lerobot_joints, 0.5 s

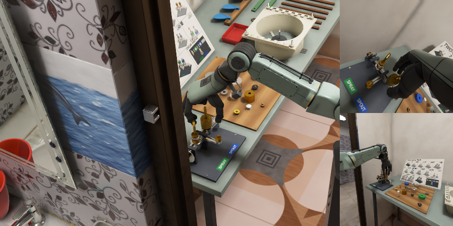R joints -72 3 108 12 -76 -19, 184 496 102, 1 0 -100, -2 100 0, 57, tips 19 11 149, 31 87 150, 8 88 150, -13 49 80. Torso joints 789. Camera -1084 283 1347, 71 18 -68, 15 -98 -10
{"j1.pos": -71.7, "j2.pos": 3.4, "j3.pos": 108.3, "j4.pos": 11.5, "j5.pos": -76.4, "j6.pos": -18.7, "grip.pos": 49, "thumb_x.pos": 19.4, "thumb_y.pos": 11.3, "thumb_z.pos": 148.5, "index_x.pos": 30.5, "index_y.pos": 87.1, "index_z.pos": 150.1, "middle_x.pos": 8.2, "middle_y.pos": 87.6, "middle_z.pos": 149.8, "ring_x.pos": -13.4, "ring_y.pos": 48.5, "ring_z.pos": 79.7, "t1.pos": 788.7}

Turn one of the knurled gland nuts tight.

{"j1.pos": -64.2, "j2.pos": 11.5, "j3.pos": 97.9, "j4.pos": 33.3, "j5.pos": -91.9, "j6.pos": -59.3, "grip.pos": 37, "thumb_x.pos": 19.6, "thumb_y.pos": 24.5, "thumb_z.pos": 148.3, "index_x.pos": 30.5, "index_y.pos": 85.1, "index_z.pos": 150.1, "middle_x.pos": 8.2, "middle_y.pos": 85.6, "middle_z.pos": 149.8, "ring_x.pos": -13.4, "ring_y.pos": 48.5, "ring_z.pos": 80.2, "t1.pos": 788.7}
